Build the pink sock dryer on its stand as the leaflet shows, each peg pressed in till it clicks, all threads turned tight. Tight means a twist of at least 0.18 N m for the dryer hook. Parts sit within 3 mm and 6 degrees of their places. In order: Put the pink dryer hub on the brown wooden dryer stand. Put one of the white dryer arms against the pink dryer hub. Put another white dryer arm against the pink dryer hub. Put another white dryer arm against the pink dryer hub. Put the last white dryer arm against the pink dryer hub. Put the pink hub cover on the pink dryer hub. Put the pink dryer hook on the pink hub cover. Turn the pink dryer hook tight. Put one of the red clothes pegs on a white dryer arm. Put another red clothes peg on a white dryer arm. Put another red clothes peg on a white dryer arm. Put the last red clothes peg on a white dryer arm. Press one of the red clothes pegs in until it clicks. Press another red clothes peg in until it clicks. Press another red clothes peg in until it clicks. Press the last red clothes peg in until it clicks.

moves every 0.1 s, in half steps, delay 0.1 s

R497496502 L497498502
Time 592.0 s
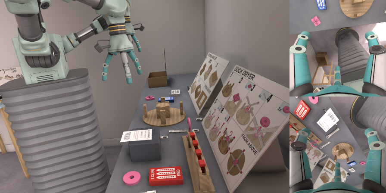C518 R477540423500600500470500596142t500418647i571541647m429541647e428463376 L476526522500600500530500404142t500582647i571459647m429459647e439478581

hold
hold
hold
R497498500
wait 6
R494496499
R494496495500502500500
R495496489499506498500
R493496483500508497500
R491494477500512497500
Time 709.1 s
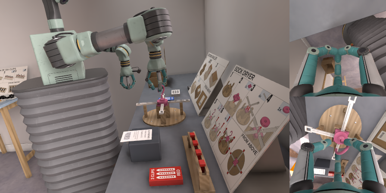C518 R510572484500600501588501453039t500472646i524513646m475514647e510499414 L465586546500600500513500401000t500508633i507496633m493497633e438517610

R511498509500654500500
R515498507500656500500
R517498503500656500500i500501500
R516498498500654500500
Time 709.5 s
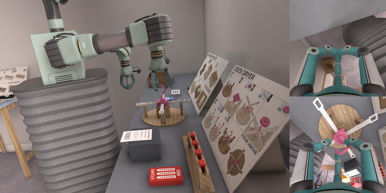C518 R512572485500600501526501403040t500472646i525513647m476515646e510503415 L465586546500600500513500401000t500508633i507496633m493497633e438517610

R517498496500654500500i499502500
R513498491500654500500
R512498489500654500500m501498500e503542493
R510498486500654500500 Lm505501497
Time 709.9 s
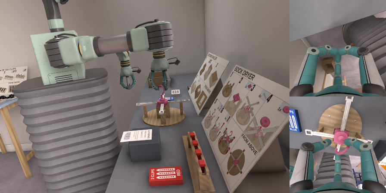C518 R515572485500600500446500416040t500472646i524514647m476514646e511508415 L465586546500600500513500401000t500508633i507496633m493497633e438517610

R507498483501654502500
R505498482501656502500
R501498480498656501500
R496498481498656501500
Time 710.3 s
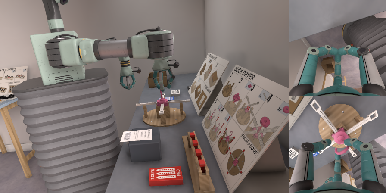C518 R517572482500600501402500482040t500472646i524514647m476514647e510515412 L465586546500600500513500401000t500508633i507496633m493497633e438517610

R493498483498654501500
R488498484500654500500
R487498485500654500500
R484498487500654500500e493552500
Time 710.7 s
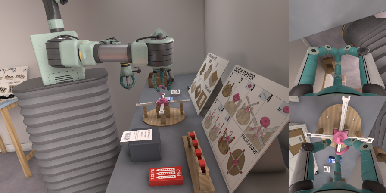C518 R516572480500600500420500560040t500472646i524514647m476514647e510520410 L465586546500600500513500401000t500508633i507496633m493497633e438517610

R483498490500652500500i499501500e492552503
R484500494500638500500e495536503
R485498496500618500500m502499499e496524505
R489498498500580500500e498512501
